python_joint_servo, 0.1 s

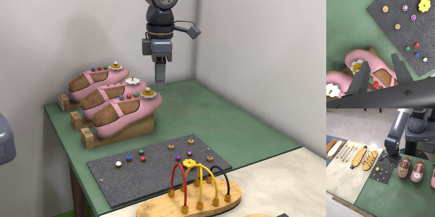R joints 23 41 80 0 59 16, 514 -190 178, 1 0 -100, -62 -78 0, 41. Torso joints 549. Camera -65 -781 508, 64 63 -44, 71 -70 2
arm.servo_j([0.397, 0.715, 1.389, -0.001, 1.030, 0.277])
arm.gripper.move(0.041)
torso.move(0.549)

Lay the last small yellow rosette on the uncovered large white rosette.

arm.servo_j([0.497, 0.752, 1.364, -0.005, 1.017, 0.179])
